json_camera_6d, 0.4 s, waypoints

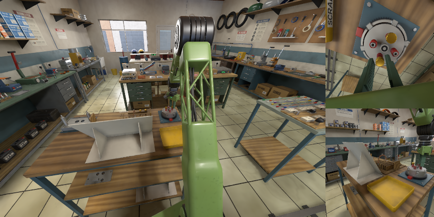R 88 -9 997, 0 84 54, -74 -37 57, 28. Base. Head -22 32. Camera 623, 0 -84 -54
{"arm": {"position": [0.088, -0.009, 0.997], "rotation": [-0.676, 0.397, -0.620, -0.737, -0.367, 0.568], "gripper": 0.028}, "base": [0.000, 0.000, 0.000], "head": [-0.381, 0.565]}

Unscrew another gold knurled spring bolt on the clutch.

{"arm": {"position": [0.088, -0.010, 0.997], "rotation": [-0.987, 0.090, -0.133, -0.160, -0.527, 0.835], "gripper": 0.028}, "base": [0.000, 0.000, 0.000], "head": [-0.381, 0.565]}
